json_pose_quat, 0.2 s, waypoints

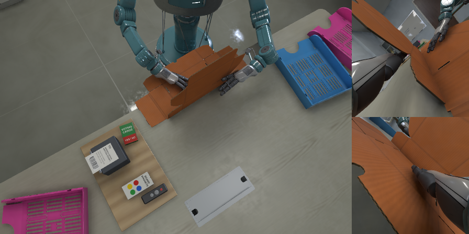R 591 -16 707, 11 29 -95, 49 81 31, 30, tips 56 104 74, 28 143 97, 6 155 100. L 610 244 776, 35 -34 -87, -62 62 -49, 26, tips 52 -105 74, 26 -139 102, 4 -154 102. Base. Camera 1121 29 1744, -33 -3 -94, -9 100 0
{"right": {"position": [0.591, -0.016, 0.707], "rotation": [0.012, 0.261, 0.952, 0.157], "gripper": 0.030, "thumb": [0.056, 0.104, 0.074], "index": [0.028, 0.143, 0.097], "middle": [0.006, 0.155, 0.100]}, "left": {"position": [0.610, 0.244, 0.776], "rotation": [0.097, -0.371, 0.894, -0.233], "gripper": 0.026, "thumb": [0.052, -0.105, 0.074], "index": [0.026, -0.139, 0.102], "middle": [0.004, -0.154, 0.102]}, "base": [0.000, 0.000, 0.000]}

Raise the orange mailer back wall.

{"right": {"position": [0.590, -0.018, 0.700], "rotation": [0.003, 0.264, 0.955, 0.135], "gripper": 0.014, "index": [0.027, 0.139, 0.102], "middle": [0.003, 0.144, 0.111]}, "left": {"position": [0.579, 0.228, 0.764], "rotation": [0.087, -0.369, 0.901, -0.212], "gripper": 0.028, "thumb": [0.057, -0.104, 0.073], "index": [0.026, -0.143, 0.097]}}
